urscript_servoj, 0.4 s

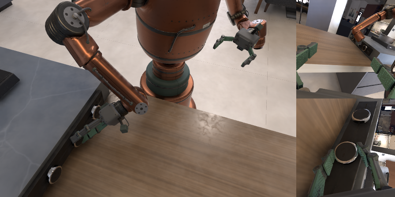R joints 86 77 -120 108 -136 98 41, 436 -630 70, 6 -91 -40, 36 -36 86, 63. L joints -10 37 -9 130 -75 45 -61, 382 73 201, 36 -93 -7, -92 -37 13, 138. Torso joints 319. Camera 942 -571 815, -59 27 -76, 41 91 0
servoj([1.5079, 1.3382, -2.0922, 1.8778, -2.3817, 1.7023, 0.7220]) # right
rq_move(138) # right
servoj([-0.1715, 0.6542, -0.1547, 2.2660, -1.3042, 0.7807, -1.0654]) # left
rq_move(0) # left
set_torso([0.319])

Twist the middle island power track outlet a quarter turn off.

servoj([1.5348, 1.3787, -2.0829, 1.8725, -2.3264, 1.6450, 0.6149]) # right
rq_move(158) # right
